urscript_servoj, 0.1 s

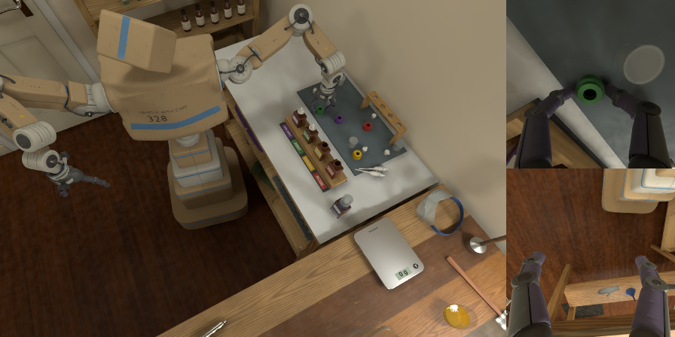R joints -14 140 24 126 -58 37 65, 301 -362 185, 0 0 -100, 0 100 0, 126, tips 0 -74 146, 0 74 147. L joints 53 122 -81 102 -62 14 -31, 77 653 25, 0 0 -100, 28 96 0, 40, tips 0 28 146, 0 -29 146. Torso joints 475. Base. Camera 823 144 1145, -42 10 -90, 25 97 -1
servoj([-0.2360, 2.4440, 0.4104, 2.1940, -1.0068, 0.6516, 1.1262]) # right
rq_move(0) # right
set_thumb([0.000, -0.074, 0.146]) # right
set_index([0.000, 0.074, 0.147]) # right
servoj([0.9276, 2.1356, -1.4190, 1.7762, -1.0747, 0.2501, -0.5497]) # left
rq_move(175) # left
set_thumb([0.000, 0.028, 0.146]) # left
set_index([0.000, -0.029, 0.146]) # left
set_torso([0.475])
set_base([0.000, 0.000, 0.0000])

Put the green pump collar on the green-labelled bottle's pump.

servoj([0.9265, 2.1379, -1.4144, 1.7778, -1.0778, 0.2520, -0.5493]) # left
rq_move(188) # left
set_thumb([0.000, 0.024, 0.146]) # left
set_index([0.000, -0.026, 0.146]) # left
set_base([0.000, 0.000, 0.0002])
